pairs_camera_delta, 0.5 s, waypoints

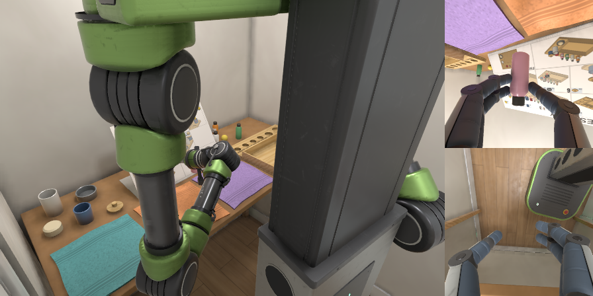R 288 226 982, 2 87 50, -59 41 -69, 55, tips 0 -37 146, 12 36 147, -12 36 147. L -102 42 987, -17 5 98, -98 6 -17, 25, tips 0 23 145, 12 -19 146, -12 -20 146. Base. Camera 677, -2 -87 -50

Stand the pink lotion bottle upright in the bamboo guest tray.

R: position x=+1 y=+0 z=+3 rotation rx=-0.2 ry=-0.1 rz=+0.2 thumb thumb_x=+0 thumb_y=+0 thumb_z=+0 index index_x=+0 index_y=+0 index_z=+0 middle middle_x=+0 middle_y=+0 middle_z=+0 | L: position x=+2 y=-1 z=+3 rotation rx=-0.1 ry=-0.1 rz=+0.0 grip=-16 thumb thumb_x=+0 thumb_y=-9 thumb_z=-3 index index_x=+0 index_y=+7 index_z=-2 middle middle_x=+0 middle_y=+8 middle_z=-2 | base forward=+44 left=-116 turn_left=-4.1
